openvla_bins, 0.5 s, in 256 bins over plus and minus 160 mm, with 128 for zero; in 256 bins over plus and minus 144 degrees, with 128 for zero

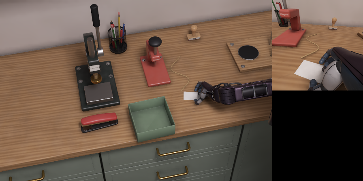R 241 24 1880, -57 49 66, 8 -77 64, 27, tips 14 12 91, 13 66 91, 5 36 63, -8 34 55, -18 33 50. Camera 1460, -4 -65 -76

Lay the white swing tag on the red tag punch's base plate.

128 128 128 128 128 128 31 128 131 127 129 123 127 128 128 126 128 128 126 128 128 127
